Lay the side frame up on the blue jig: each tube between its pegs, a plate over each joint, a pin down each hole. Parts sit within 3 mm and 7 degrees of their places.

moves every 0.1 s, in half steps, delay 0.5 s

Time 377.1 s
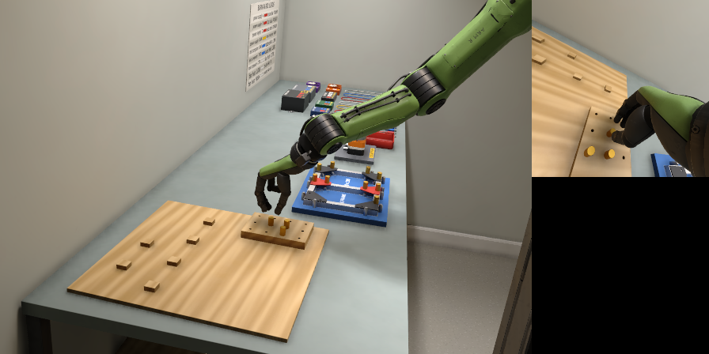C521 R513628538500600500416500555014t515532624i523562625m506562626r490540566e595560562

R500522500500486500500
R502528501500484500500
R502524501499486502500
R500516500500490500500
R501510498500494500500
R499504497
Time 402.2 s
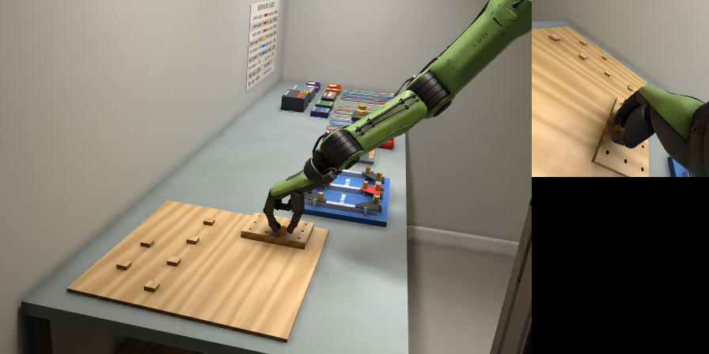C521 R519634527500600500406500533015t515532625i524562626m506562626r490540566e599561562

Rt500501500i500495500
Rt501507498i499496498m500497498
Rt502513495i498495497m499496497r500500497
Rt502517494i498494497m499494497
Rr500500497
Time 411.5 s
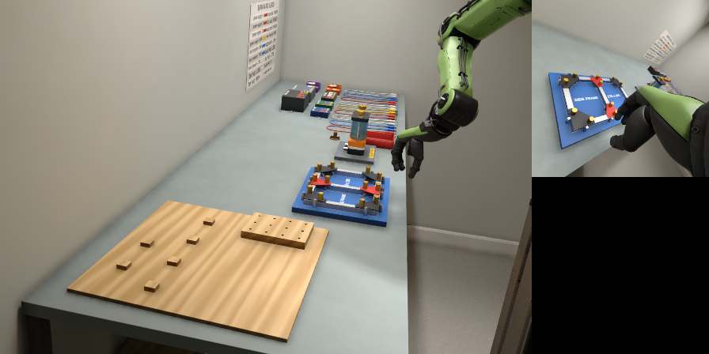C521 R596611572499600508457493590030t515524625i524569626m506569626r490540566e626531607

done
